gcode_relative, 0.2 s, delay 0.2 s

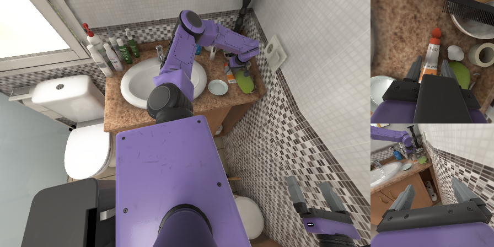R 439 -36 1014, 37 88 -28, 91 -40 -5, 94. L 498 618 878, 2 38 -92, 100 -7 -1, 51. Camera 65 60 1446, 10 42 -90, 97 -24 0

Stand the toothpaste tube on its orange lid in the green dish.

G4 P0
